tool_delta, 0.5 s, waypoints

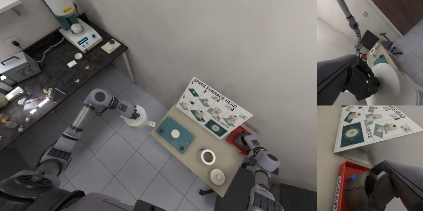R 604 899 83, 28 95 13, -19 -8 98, 92, tips 14 -5 124, 26 103 125, 5 101 126, -12 43 55, -28 40 51. L -148 695 216, 25 95 20, -85 12 51, 23, tips 16 -27 124, 22 -66 125, 5 -65 125, -12 -43 55, -28 -40 51. Base. Camera 1781, 0 93 36, 100 0 0

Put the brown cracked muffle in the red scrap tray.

R502498501499500500504t501495499i500503499m500504500r500500500l500500500 L500500499500500500485t504460481i498524490m500516493r500500500l500500500 B500500500
